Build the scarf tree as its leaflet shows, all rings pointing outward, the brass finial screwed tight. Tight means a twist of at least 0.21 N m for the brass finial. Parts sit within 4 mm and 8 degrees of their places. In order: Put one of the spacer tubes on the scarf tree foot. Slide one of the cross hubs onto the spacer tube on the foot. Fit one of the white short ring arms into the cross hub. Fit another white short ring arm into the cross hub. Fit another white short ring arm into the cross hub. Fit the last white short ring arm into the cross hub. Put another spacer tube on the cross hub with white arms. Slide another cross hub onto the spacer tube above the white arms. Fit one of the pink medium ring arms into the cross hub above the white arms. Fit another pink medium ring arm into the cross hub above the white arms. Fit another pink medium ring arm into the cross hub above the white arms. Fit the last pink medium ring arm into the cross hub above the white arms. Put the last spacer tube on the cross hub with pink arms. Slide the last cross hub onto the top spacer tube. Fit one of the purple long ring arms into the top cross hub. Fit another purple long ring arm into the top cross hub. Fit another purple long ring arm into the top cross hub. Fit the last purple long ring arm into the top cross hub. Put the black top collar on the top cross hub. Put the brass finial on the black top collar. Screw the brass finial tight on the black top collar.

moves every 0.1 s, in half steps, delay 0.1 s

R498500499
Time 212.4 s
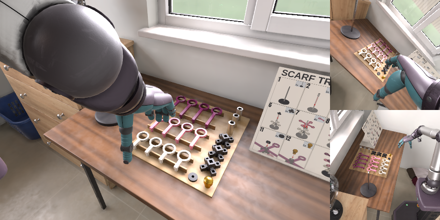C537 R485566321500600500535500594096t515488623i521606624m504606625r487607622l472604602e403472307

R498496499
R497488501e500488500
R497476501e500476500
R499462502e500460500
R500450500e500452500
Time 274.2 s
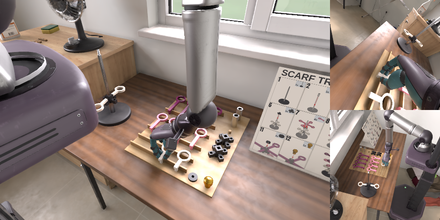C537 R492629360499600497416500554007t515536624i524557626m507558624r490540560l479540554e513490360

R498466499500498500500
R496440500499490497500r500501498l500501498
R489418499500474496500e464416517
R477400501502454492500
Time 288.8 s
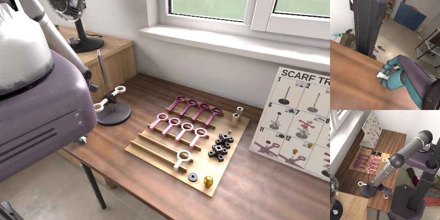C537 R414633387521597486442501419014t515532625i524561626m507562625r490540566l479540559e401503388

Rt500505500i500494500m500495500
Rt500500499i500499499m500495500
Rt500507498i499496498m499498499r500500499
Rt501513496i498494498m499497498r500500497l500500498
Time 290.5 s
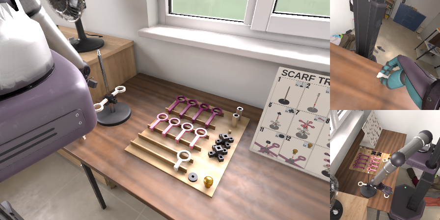C537 R414627387521597486442501419007t515536624i525557626m507558625r490541557l479541552e400497387

R465354541502496514500r499502499
R461346545502494517500e514382473
R465350550504492518500
R489388553507486522500
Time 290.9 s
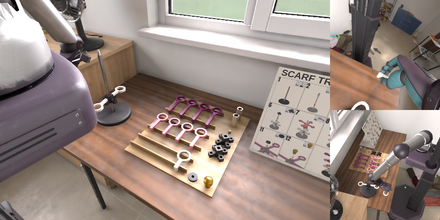C537 R408603394514598488443497418007t515536624i524557626m507558625r490543556l478542551e401478384

R515438562511480522500
R543496586512480515500
R561532613510484507500
R568554630508490502500
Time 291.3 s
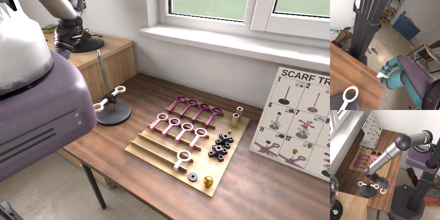C537 R408590405503600494452496412007t515536624i524557626m507558625r490543556l478542551e406469383

R570560631507492499500
R566562604508494497500
R560564572
R548560534
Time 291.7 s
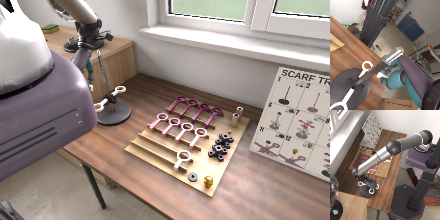C537 R420599427502600498457499410007t515536624i524557626m507558625r490543556l478542551e415487392

R536550509t503515495i497491496
R520530497
R510514494
hold
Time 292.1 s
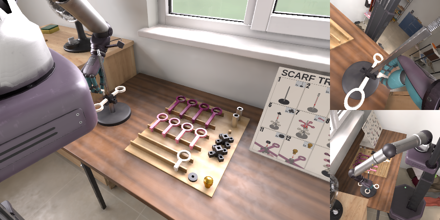C537 R427608431503600499457500410007t515536624i523557626m507558625r490543556l478542551e420497395

hold
hold
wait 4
R502498501494504499500
R504498505488508501500
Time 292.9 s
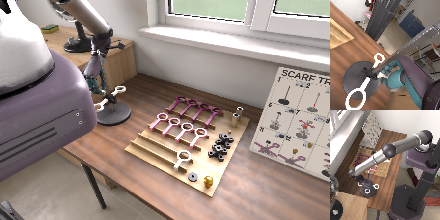C537 R427609431503600499457501410007t515536624i523557625m507558625r490543556l478542551e420497395

R505500503
R504502500
R499502497
R499504497
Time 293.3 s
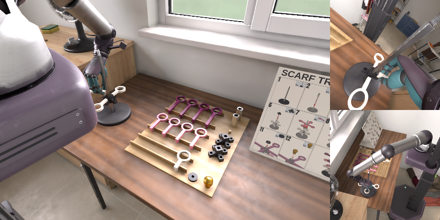C537 R428609432503600494454496411007t515536624i523557625m507558625r490543556l478542551e423501396

R499508497
R501512498
R500514496500500500500
R500514496
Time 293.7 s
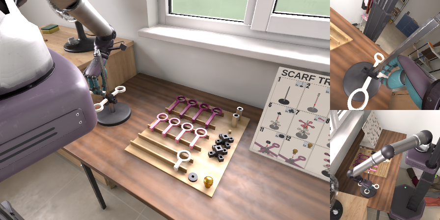C537 R427610432503600494454496411007t515536624i523557625m507558625r490543556l478542551e423503396

R500516496500498500500
R499514497
R499510497i499491497m499492496
hold
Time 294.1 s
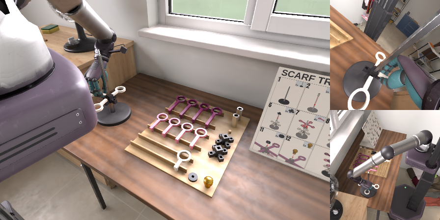C537 R427613431503600494455496411007t515536624i523557625m507558625r490543556l478542551e424505396

hold
hold
Rt501511497i499493498m500494498
R500496496t500504499i500498499m500498499
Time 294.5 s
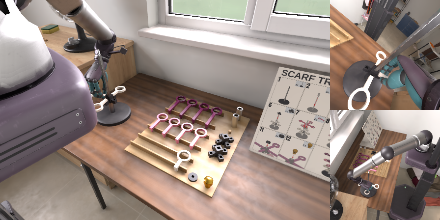C537 R427614432503600494455496411007t515535624i524557626m506558625r490543556l478542551e424506396

Rt500499500i500501500m500501500
R501494498t500497500i500504500m500503500
R501494498t500495500i500505500m500505500
R501490498t500494500i500508500m500507500r500498504l500499501
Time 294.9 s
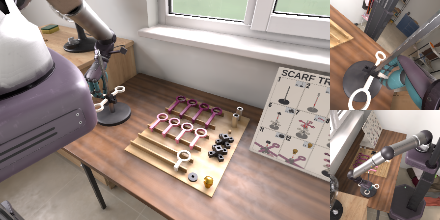C537 R427614431503600494455496411012t515533625i524560626m506560625r490543556l478542551e424506396

R496474498t500496500i500505500m500505500r500499504l501498505
R490452502r500498507l500499504
R478416509499500497500r500500504l500499503
R469388513500500496500l500500502e477420488
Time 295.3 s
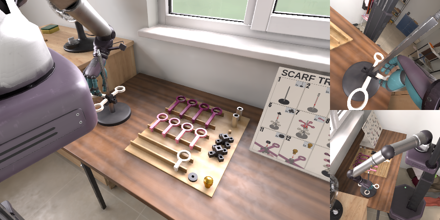C537 R427609432503600494455496411022t515528625i524565626m506566625r490541561l478540555e423503396

R465358516500498491500r500500502
R469342513500498487500r500500502l501500502
R478332509500500482500r500500502
R488330501503504481500r500500502l500500502
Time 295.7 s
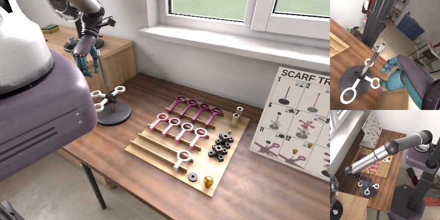C537 R421586435508599494456499410022t515528625i524565626m506566625r490541564l478540557e418487393

R513336484505510482500l500500502
R541352465507514481500r500499501
R580392438509522482500r500499501
R608440418510528485500e516398447
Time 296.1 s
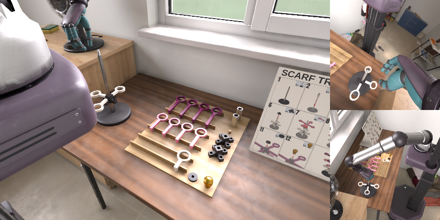C537 R425559432519598497451507413022t515528625i524565626m506566625r490541566l478540559e413468385

R626490405510532489500
R632524402511532492500
R632548402512530495500
R629560403512530495500
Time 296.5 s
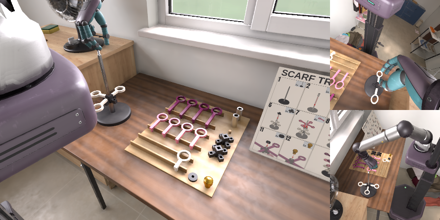C537 R445557418524597499437515424022t515528625i524565626m506566625r490540566l478540559e417452378

R625566402511532497500
R622568403511534497500
R619572402508540497500
R617574401507544499500
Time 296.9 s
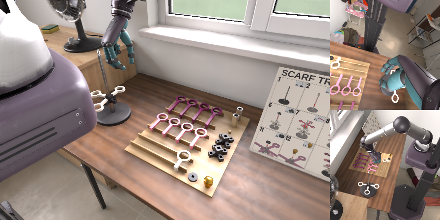C537 R467568402526596501424521439022t515528625i524565626m506566625r490540566l478540559e425451379

R611580398506550501500
R606584395507556504500
R599590391505566507500
R589594389505574512500
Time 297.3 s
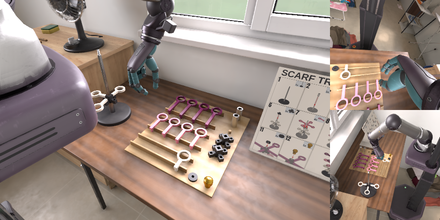C537 R486582385525597496409522465022t515528625i524565626m506566625r490540566l478540559e442456385

R576598388507582517500
R564600389510588521500
R554600391513590523500
R546598398514586521500
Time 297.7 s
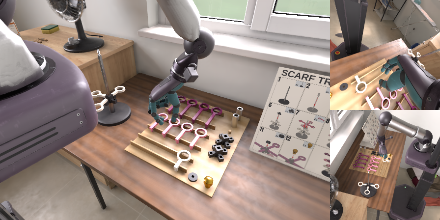C537 R498599366512599491402513512022t515528625i524565626m506566625r490540566l478540559e471469386

R535598415514572516500
R525598439511552510500
R513586462507532504500
R505568482
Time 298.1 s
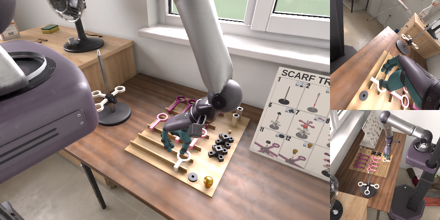C537 R503616353499600495414502550022t515528625i524565626m506566625r490540566l478540559e499485375

R502540492503506499500
hold
hold
hold
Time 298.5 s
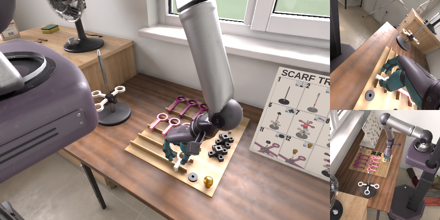C537 R504623351499600497416501554022t515528625i524565626m506566625r490540566l478540559e504493371

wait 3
R500512500
R501524503499498502500
R501532503
R502530501
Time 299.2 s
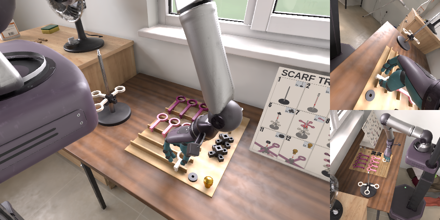C537 R504625351499600497416501554022t515528625i524565626m506566625r490540566l478540559e505495371

hold
hold
hold
hold
